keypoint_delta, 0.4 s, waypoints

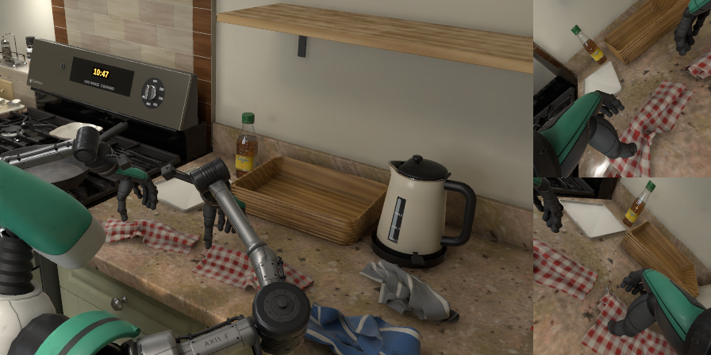R -87 664 1120, -8 100 0, 32 2 95, 68, tips 15 6 124, 21 88 125, 4 88 125, -13 89 122, -27 91 109. L -285 663 1220, 6 100 -5, -63 0 -78, 68, tips 15 -6 124, 21 -88 125, 4 -88 125, -13 -89 122, -27 -89 109. Base. Camera 1638, 2 42 91, 100 -4 0

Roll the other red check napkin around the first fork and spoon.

R430502542507499483474499514t500494500i500505500m500506500r500506500l500504499 L462502503507498480507499510t500506500i500494500m500494500r500494500l499494498 B500500500
